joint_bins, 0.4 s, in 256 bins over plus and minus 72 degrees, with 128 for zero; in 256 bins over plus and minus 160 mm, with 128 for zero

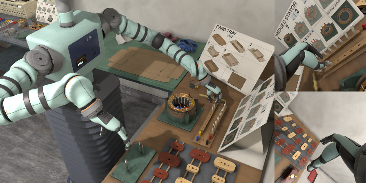R joints 51 88 -35 120 98 -86 74, 457 -324 1166, 0 0 -100, 100 0 0, 81, tips 13 -10 103, 18 89 104, 3 90 105. L joints 39 46 -41 76 48 -59 58, 591 311 889, 6 1 -100, -99 -8 -6, 6, tips 13 -26 104, 13 -53 105, 5 -37 62. Torso joints 344. Base. Camera 835 -728 1765, -45 65 -61, 85 52 -7

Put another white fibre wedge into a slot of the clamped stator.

128 128 128 128 128 128 128 255 128 128 128 128 128 128 128 128 128 127 127 127 125 126 131 127 1 128 125 128 128 131 128 128 128 128 128 128 128 128
